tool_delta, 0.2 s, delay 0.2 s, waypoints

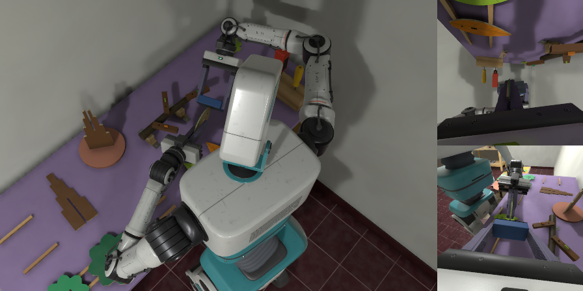R -4 1237 870, -25 62 -75, -88 18 44, 89. L -33 1261 795, 47 27 84, -88 17 43, 3. Base. Camera 1422, 1 87 49, 100 -2 0

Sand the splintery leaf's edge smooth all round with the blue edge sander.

R494500504501515500490 L501499505500488499498 B500500500
